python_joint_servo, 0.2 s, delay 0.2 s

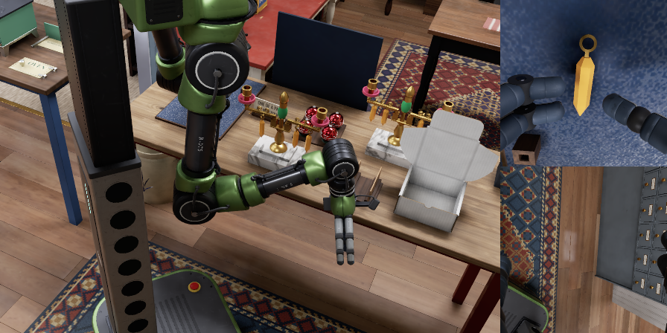R joints 21 -13 128 0 -103 100, 343 -412 209, -17 -61 -77, -51 -62 60, 126, tips 0 -75 146, 12 74 147, -12 74 147. L joints 35 10 78 -39 -92 -84, 401 527 52, 0 -1 -100, -66 76 -1, 29, tips 0 24 130, 12 -23 131, -12 -22 131. Torso joints 722. Base. Camera -271 -1073 1221, 35 67 -66, 91 -42 5
right.servo_j([0.359, -0.221, 2.227, 0.004, -1.795, 1.739])
right.gripper.move(0.126)
right.move_thumb(0.000, -0.075, 0.146)
right.move_index(0.012, 0.074, 0.147)
right.move_middle(-0.012, 0.074, 0.147)
left.servo_j([0.607, 0.179, 1.356, -0.687, -1.612, -1.466])
left.gripper.move(0.029)
left.move_thumb(0.000, 0.024, 0.130)
left.move_index(0.012, -0.023, 0.131)
left.move_middle(-0.012, -0.022, 0.131)
torso.move(0.722)
base.move(0.000, 0.000, 0.000)

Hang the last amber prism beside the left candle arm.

left.servo_j([0.602, 0.193, 1.259, -0.693, -1.549, -1.406])
left.move_thumb(0.000, 0.023, 0.130)
left.move_index(0.012, -0.022, 0.131)
